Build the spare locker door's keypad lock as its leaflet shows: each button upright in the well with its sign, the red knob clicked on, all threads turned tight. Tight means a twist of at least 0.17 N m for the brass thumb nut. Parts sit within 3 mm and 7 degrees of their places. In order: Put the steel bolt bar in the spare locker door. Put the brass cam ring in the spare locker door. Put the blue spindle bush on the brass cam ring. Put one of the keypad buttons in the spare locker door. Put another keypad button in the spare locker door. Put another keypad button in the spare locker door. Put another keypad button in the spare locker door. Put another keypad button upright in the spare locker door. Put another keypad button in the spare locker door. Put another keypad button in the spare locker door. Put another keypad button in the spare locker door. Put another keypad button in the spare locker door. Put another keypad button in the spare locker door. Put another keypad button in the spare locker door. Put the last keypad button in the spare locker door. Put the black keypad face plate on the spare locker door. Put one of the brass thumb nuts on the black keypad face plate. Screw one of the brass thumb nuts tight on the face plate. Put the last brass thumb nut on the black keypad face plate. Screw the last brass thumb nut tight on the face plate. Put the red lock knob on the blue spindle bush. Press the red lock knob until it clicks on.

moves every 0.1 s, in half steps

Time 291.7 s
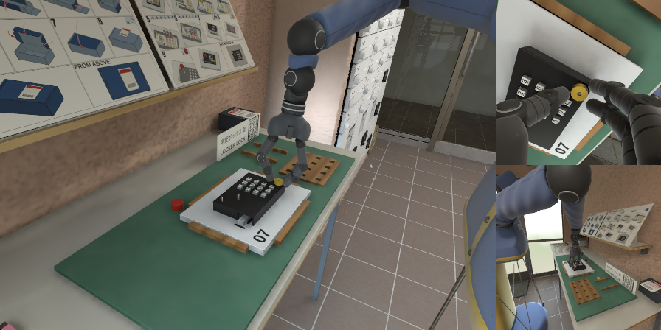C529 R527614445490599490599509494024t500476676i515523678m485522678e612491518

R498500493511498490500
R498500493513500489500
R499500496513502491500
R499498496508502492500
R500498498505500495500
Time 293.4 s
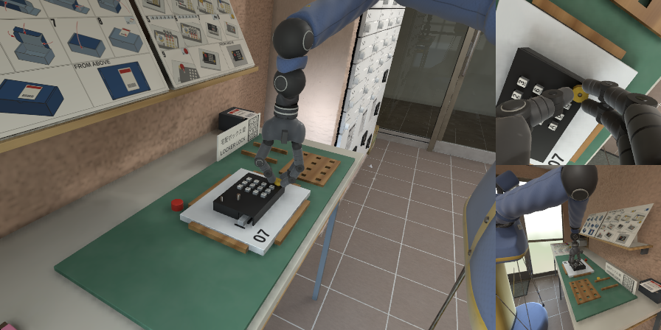C529 R526614445500600500600500495008t500484675i515513676m485515677e597486514

Rm500471485
R501502496500510500500t500527484
R501504496500526500500t500528483i500474487m500473486
R499504496500536500500
R499504496500542500500e503508503
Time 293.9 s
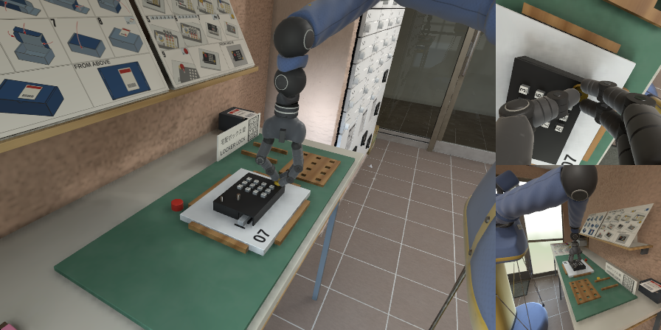C529 R526614445500600500597501476000t500491672i515512676m485513677e597487514

R499504496498544500500
R500504498498546500500
R500504498500546500500
R501504496500546500500e502508500
R499504496500544500500
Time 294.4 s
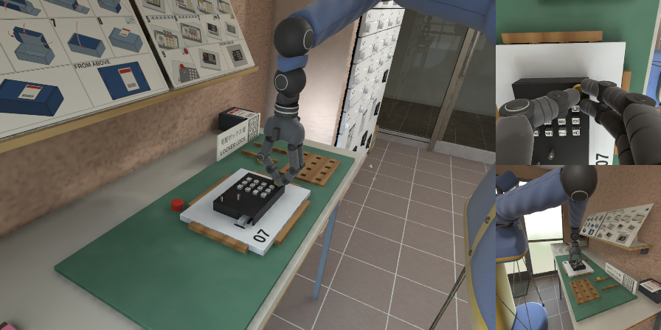C529 R527614445500600501580500440000t500490672i515512676m485513677e597487514

R499504498500542500500
R499504498498532500500
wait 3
Rt500523487i500478489m500476488
Rt500508496i500492495m500490495
Rt500491503i500506500m500505500
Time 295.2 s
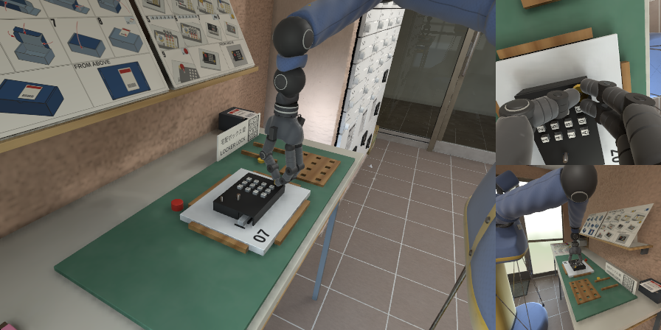C529 R527614446500600500570500428000t500491672i515512677m485513677e598488514

Rt500485505i500511502m500509502
Rt500483506i500512502m500510502
R501504496500504500500t500481507i500511503m500508502
Rt500483505i500504501m500503500
Rt500497501i500499500m500500499
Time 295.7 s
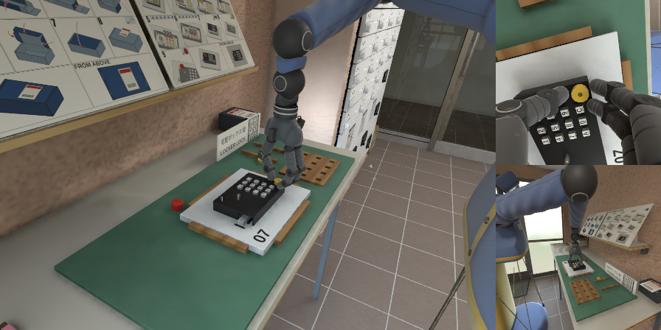C529 R526615445500600500568500427028t500474677i515525679m485524678e597488514

Rm500499500
Rt500502499m500499500
Rt500503499
Rt500503499
hold
R500490498
R500476500i500501500m500501500
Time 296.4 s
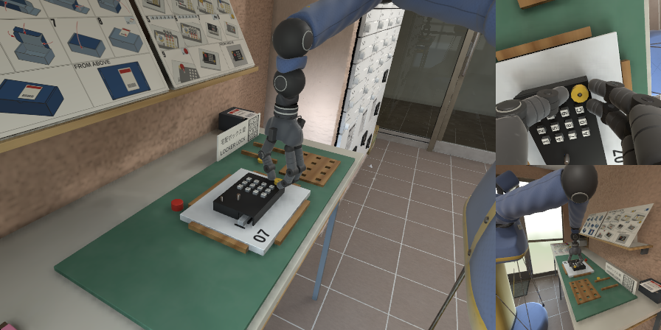C529 R526614445500600500568500427025t500475677i515523678m485523678e598488514

R496462518500500502500t500498500i500502500m500502500
R492456543498500501500e556482513
R488462567495498503500i500502500e569488514
R484474583493498502500m500501500e571500515
R482484594493498502500e567508514
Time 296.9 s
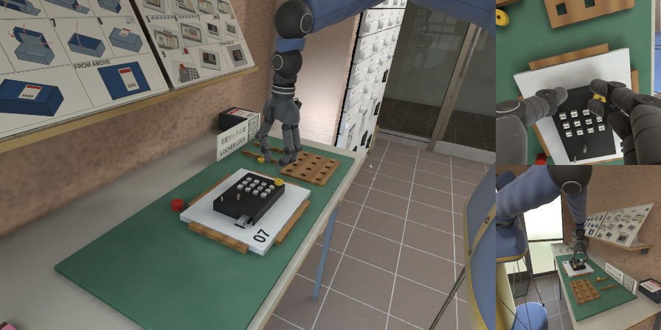C529 R524605459498600496569498427029t500473677i515525678m485525678e611485517

R479492606493498504500e567516514
R480498610493500504500e557518512
R480508610493500504500e541518508
R480522602495498505500
R485536591495498505500
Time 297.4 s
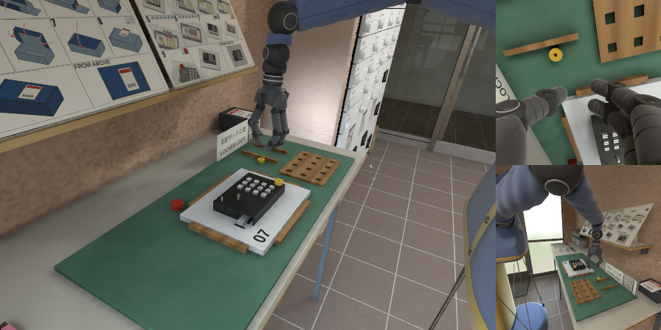C529 R518607489495599488570495429029t500473677i515525678m485525678e624489519

R489546565
R494550535500502502500
R497542512
R500528500501500502500
R501514496
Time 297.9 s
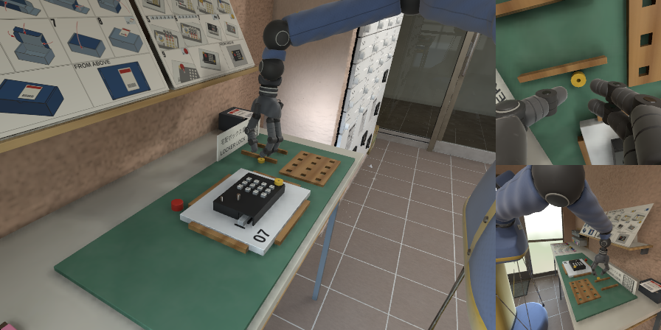C529 R516619499494599485570494429030t500473677i515525678m485525678e623495520

hold
hold
R501498496
R501510496e496504501
R500522498e490506500
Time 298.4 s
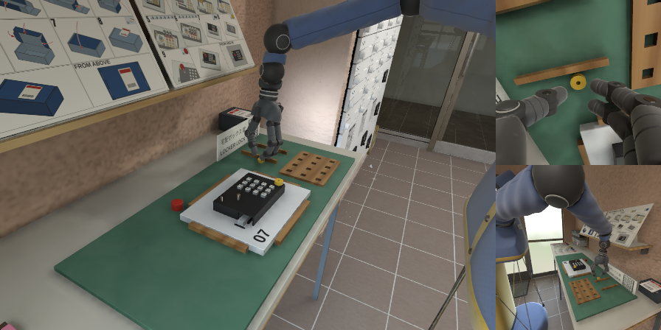C529 R516622499493599486570495429030t500473677i515525678m485525678e623496520

R500526498
R501524496
R501510496
hold
Rt500505500i500494500m500495500
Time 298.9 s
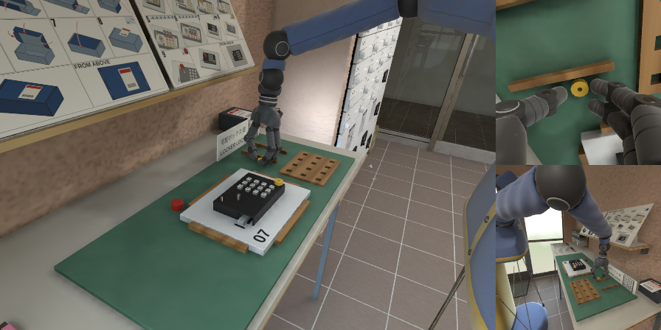C529 R516626499493599486570495429029t500473677i515525678m485525678e622497520

Rt500505500
Rm500495500
Rt500505500i500494500m500495500
R501500496t500505500i500494500m500495500
Rt500505500i500494500m500495500
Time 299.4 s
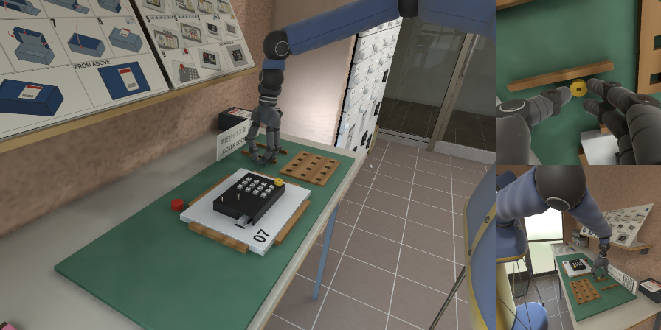C529 R516626499493599486570495429017t500479677i515520679m485517678e622497520

Rt500500499i500498499m500495500
Rm500495500
Rm500495500
Rm500494500
Rt500499501i500499500m500498500
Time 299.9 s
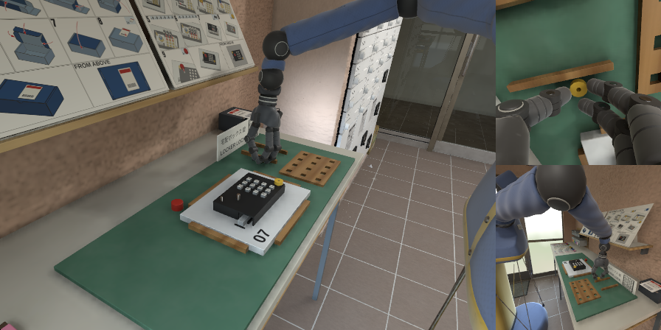C529 R516626499493599486570494429014t500479676i515520678m485510678e621497520

Rt500502500i500497499m500499499
Rt500505498i500494498m500498498
Rt500507498i500493498m500496498
hold
Ri500493498
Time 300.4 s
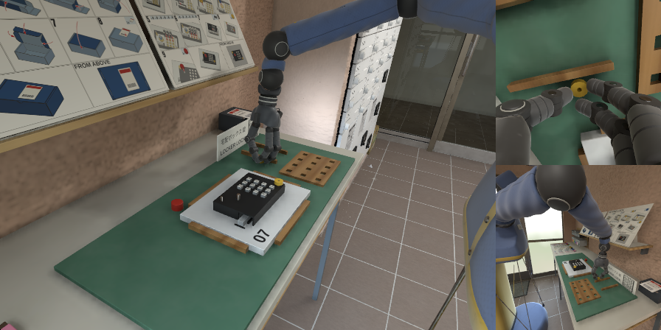C529 R516626499493599486570495429009t500481676i515520678m485506676e621497520

Rt500505498m500498499
Ri500492498
Rt500506498
R501492496
R501480496
